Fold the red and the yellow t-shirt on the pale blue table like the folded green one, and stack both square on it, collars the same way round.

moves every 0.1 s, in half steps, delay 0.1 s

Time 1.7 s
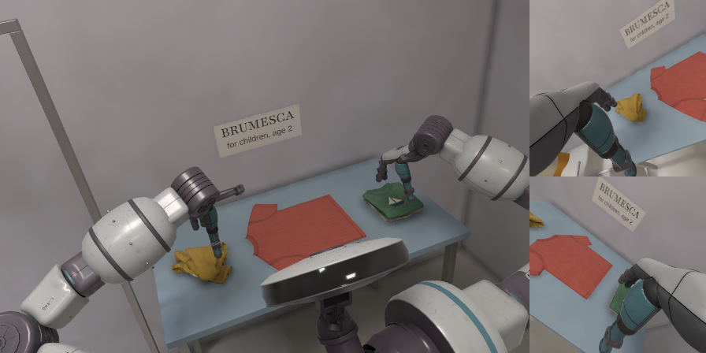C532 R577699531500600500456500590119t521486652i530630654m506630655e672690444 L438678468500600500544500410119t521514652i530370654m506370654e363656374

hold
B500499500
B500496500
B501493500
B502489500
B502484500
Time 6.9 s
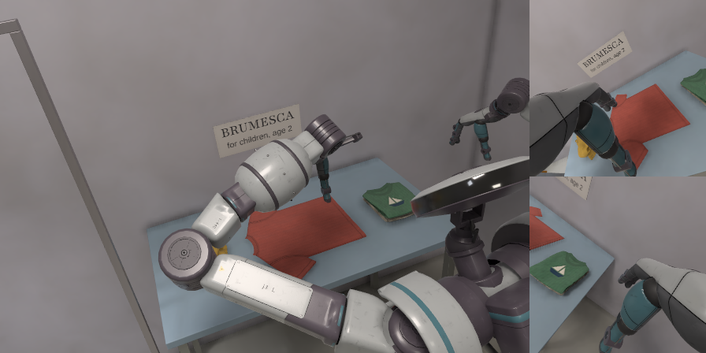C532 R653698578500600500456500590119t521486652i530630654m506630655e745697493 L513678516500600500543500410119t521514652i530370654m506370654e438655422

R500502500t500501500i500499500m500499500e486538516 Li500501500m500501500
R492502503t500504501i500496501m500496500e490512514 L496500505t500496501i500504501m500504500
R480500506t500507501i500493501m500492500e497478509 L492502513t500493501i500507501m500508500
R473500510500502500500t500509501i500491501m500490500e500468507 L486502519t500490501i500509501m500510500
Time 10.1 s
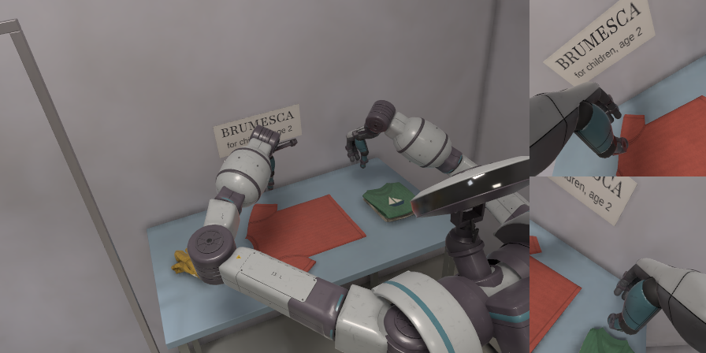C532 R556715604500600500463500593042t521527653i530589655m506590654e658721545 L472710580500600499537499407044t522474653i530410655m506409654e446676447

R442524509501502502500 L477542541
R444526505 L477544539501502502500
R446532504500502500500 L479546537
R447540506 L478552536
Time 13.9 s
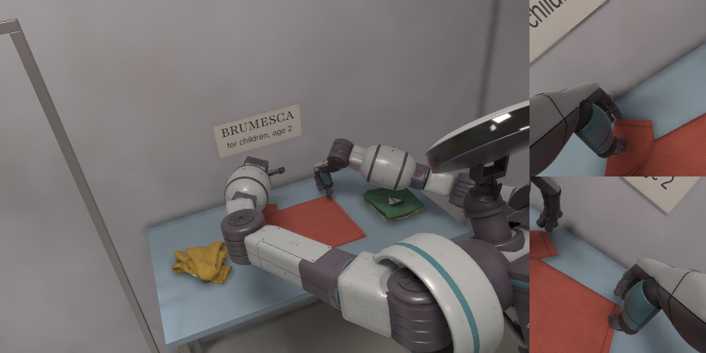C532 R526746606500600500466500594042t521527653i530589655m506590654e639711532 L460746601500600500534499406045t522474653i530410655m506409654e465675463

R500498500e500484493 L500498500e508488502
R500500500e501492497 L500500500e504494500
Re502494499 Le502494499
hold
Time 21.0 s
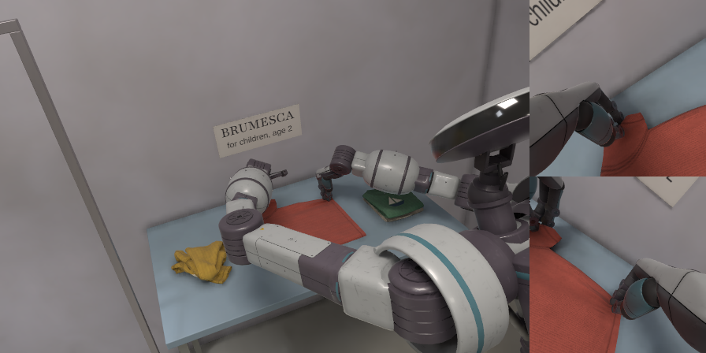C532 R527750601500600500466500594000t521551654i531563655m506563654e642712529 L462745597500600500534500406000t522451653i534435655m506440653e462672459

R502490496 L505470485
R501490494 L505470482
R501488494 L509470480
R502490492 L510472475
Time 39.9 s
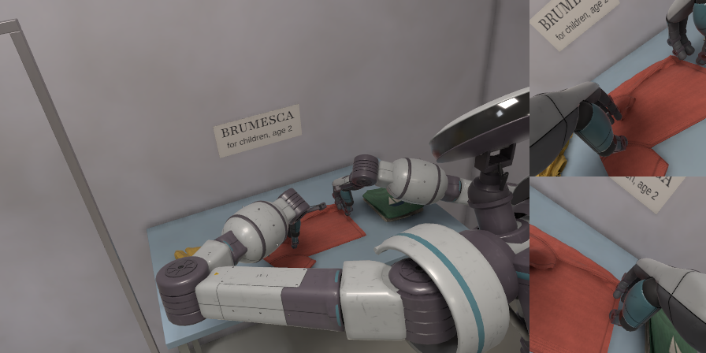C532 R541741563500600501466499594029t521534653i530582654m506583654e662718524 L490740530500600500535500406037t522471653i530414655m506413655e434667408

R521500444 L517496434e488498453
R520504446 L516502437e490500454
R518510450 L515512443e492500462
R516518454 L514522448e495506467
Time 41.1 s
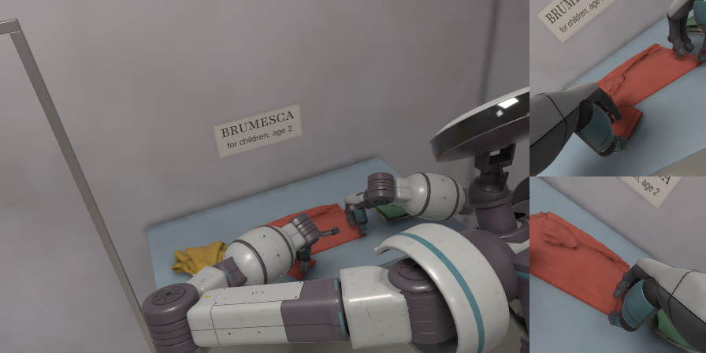C532 R548745544500600500466500594031t521532653i530584654m506584654e669723519 L496745507500600500535500406037t522471653i530414655m506413655e432669394

hold
R500502500 L500502500
R500506500 L500506500501500502500
R500512500503500501500 L502512499504500502500
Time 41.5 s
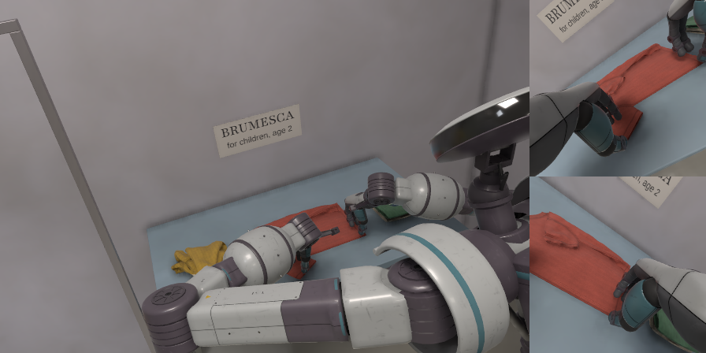C532 R548746544500600500465500594031t521532653i530584654m506584654e669723519 L496745507500600500535500406037t522471653i530414655m506413655e432669394

R500516500506500501500 L501516497506500501500
R501522497507500503500 L501520497506500501500
R501522497507500503500 L499520498507500503500
R502520499507500503500 L502520499507500503500
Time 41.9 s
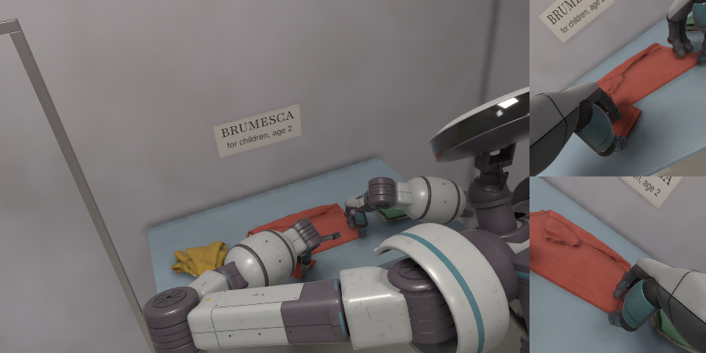C532 R548749544499600504465496594031t521532653i530584654m506584654e671725517 L496748507499600503534504406037t522471653i530414655m506413655e432672393

R500514500 L500514500
R500508500503500501500 L500508500503500501500
L500504500
hold
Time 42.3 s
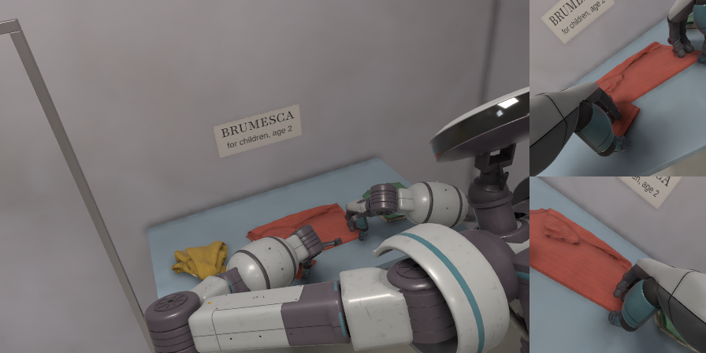C532 R548752544498600507465493594031t521532653i530584654m506584654e672726516 L496751507498600506535507406037t522471653i530414655m506413655e433673392

R500502500
hold
Rt500504500i500497500m500497500 L499500503t500497500i500504500m500504500
R499502503t500505500i500496500m500495500 L498500504t500495500i500505500m500505500
R499502506t500505500i500496500 L499500506i500505500m500505500
R497502507t500505500i500496500m500495500 L499500506t500496500i500505500m500505500
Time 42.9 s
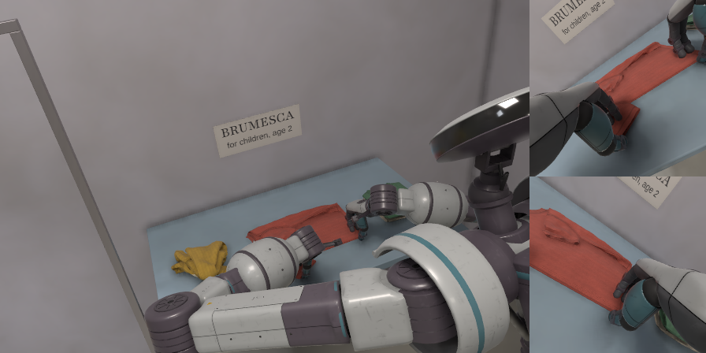C532 R548752544498600506465493594025t522535653i529581654m506580654e672726516 L496751508498600506534507406030t522467653i530417655m506417655e433674392

R497502507t500505500i500496500m500495500 L497500507t500496500i500505500m500505500
Rt500505500i500496500m500495500 L497500507i500505500m500505500
R499502506t500505500i500495500m500495500 L497500507t500496500i500506500m500505500
R499502506t500505500i500495500m500495500 Lt500496500i500506500m500505500
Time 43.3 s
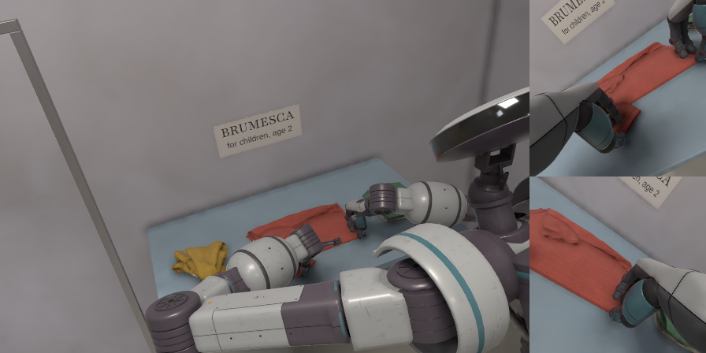C532 R547752545498600506465493594015t522540654i529576654m506574654e672726516 L495751509498600506534507406020t522463653i530423655m506423655e433674393

R499502506t500505500i500495500m500495500 L496500505t499496500i500506500m500505500
R498502504t500506500i500495500m500495500e500494504 L497502507t499496500i500506500m500506500
R497502507t500506500i500495500m500495500 L497502507t500496500i500506500m500506500
R497502507t500506500i500495500m500495500 L499502506t500495500i500506500m500506500
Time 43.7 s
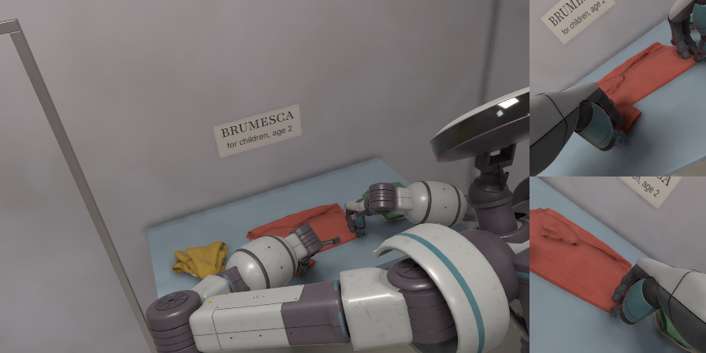C532 R547752546498600506465493594003t522546654i529570655m506568655e671725517 L495751510498600506534507406008t521459653i530430655m506430655e433674394

R499502506t500506500i500495500m500495500 L499500506t500495500i500507500m500506500
R498502504t500507499i500494500m500495500 L499500506t500495500i500507499m500506500
Rt500507499i500494500m500496500 L498500504t500495500m500506500
R499502503t500508497i500495498m500498499 Lt500495500m500504499
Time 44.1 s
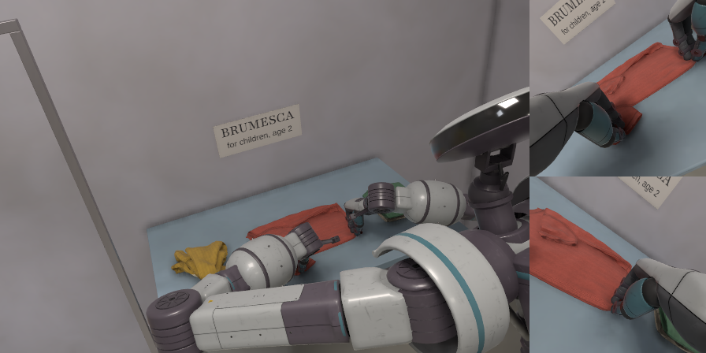C532 R547752547498600506465493594000t521550654i530566656m506563655e671725517 L495751511498600506534507406000t522454654i530437655m506437655e433674394

Rt502521492i500486494m501494496 Lt500494499
Rt504532486i499480490m501490494 Lt500493499
Rt504534484i498477489m501489494
Lt501486495i499510496m500504498
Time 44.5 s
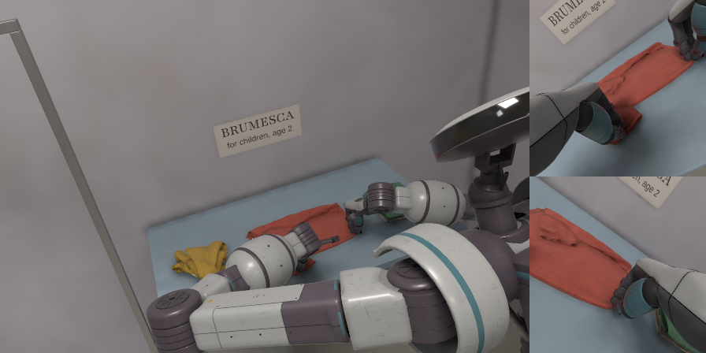C532 R547752547498600507465493594000t521554653i531564655m506560653e671725517 L494751511498600506534507406000t521452654i530437655m506439655e433674394

Rt505532485m501492496 Lt503474490i499518493m501508496
Lt504466484i498524489m501511494
Ri496478490 Lm501511494
Li495521490
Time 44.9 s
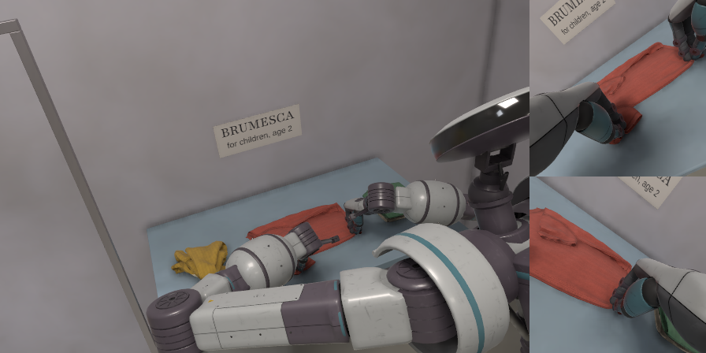C532 R547752547498600507465493594000t521556653i532564655m505559653e671725517 L494751511498600506534507406000t521449653i532440654m506440654e433674394

L499498503
R498496501497500499500 L498492504497500499500e498486508
R498492504494500499500 L498480508494500499500
R497488507492500498500 L496470512492500498500
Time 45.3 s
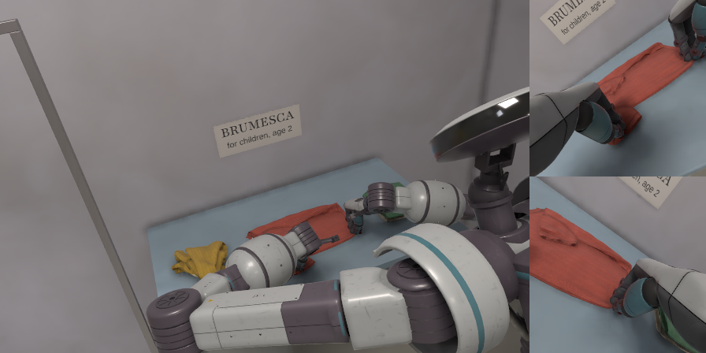C532 R546751547498600506465494594000t521556653i532564655m505559653e671725518 L494750511498600505534506406000t520449653i531440654m504441654e433672395

R498486508492500498500 L493466519491500497500
R497486509493500497500 L490466525493500497500
R497488509 L489470531496500498500m503509495
R495490510 L487476532
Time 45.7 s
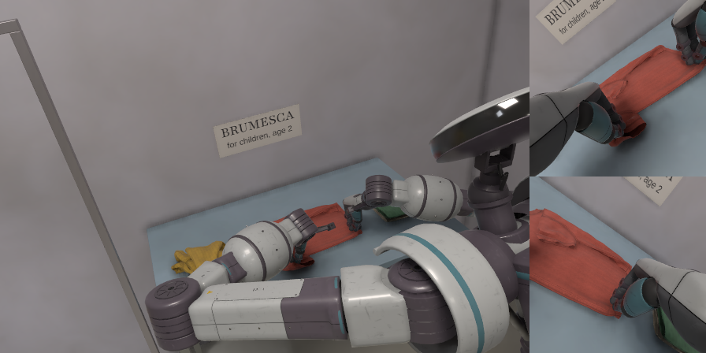C532 R546749549500600501465499594000t521556653i532565655m505559653e668723519 L493743515500600500534500406000t520449653i531440654m504441654e433668399

R497494509 L488482529
R497496509 L492490522m501510494
Rt501496501i498500500m501506502 L495494515
hold
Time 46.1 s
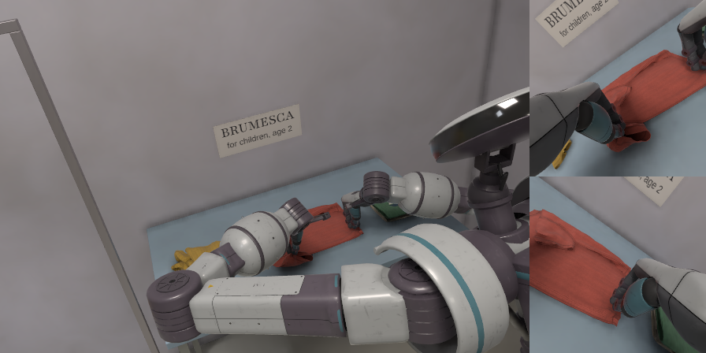C532 R545748551500600500465500594000t521556653i532565655m505559653e668723520 L491740521500600500534500406000t522449653i531440654m507440654e433668402

Ri498499499
hold
Rt501504498i500496498m500499499
Rt501505498
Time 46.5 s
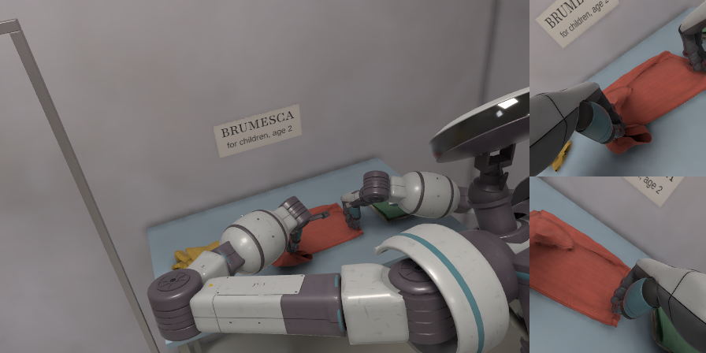C532 R545748551500600500465500594000t520552653i530565655m506564654e668723520 L491740521500600500534500406000t522450653i531440654m508440654e433668402

Rt501503499i500497499
hold
Rt501502499
Rt501502499i500498499
hold
Rt501503499i500497499
Rt501502499i500498499m500501500
R500498500t501494501i500506501m500508501
R501496497t501481501i501518502m500520501
R501494494t501475501i500521501m500524501
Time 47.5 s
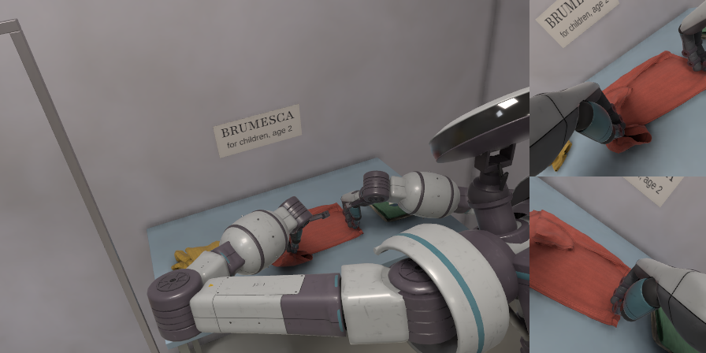C532 R545747551500600500465500594000t520549653i531568655m506568654e668723520 L491740521500600500534500406000t522450653i531440654m508440654e433668402

R500494493t500480500i499518500m500518500
R502496492i499510498
R502496492503500501500i499505499
R502498492
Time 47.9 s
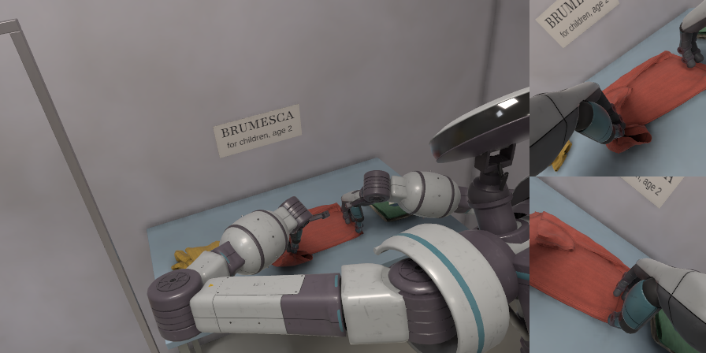C532 R546746549500600501465499594042t521527653i530588655m506589655e668723520 L491740521500600500534500406000t522450653i531440654m508440654e433668402

R502498492
R501500490
R501502490
R501504490
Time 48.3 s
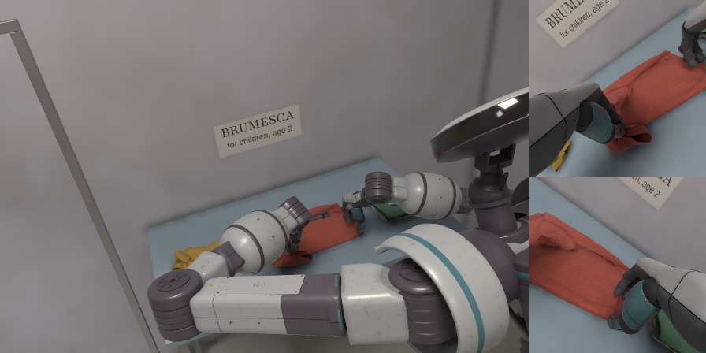C532 R546746548500600502465498594043t521526653i530590655m506589655e668723519 L491740521500600500534500406000t522450653i531440654m508440654e433668402

R502504492
R502506492
R503506493
R501506494
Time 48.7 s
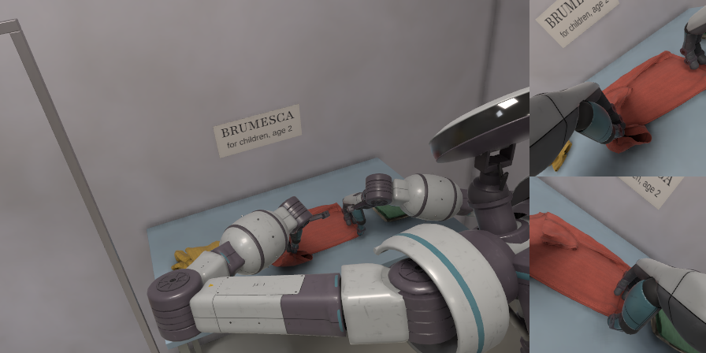C532 R546747546500600502465498594043t521526653i530590655m506589655e668724519 L491740521500600500534500406000t522450653i531440654m508440654e433668402

hold
hold
hold
R500506500e504496502
R500512500
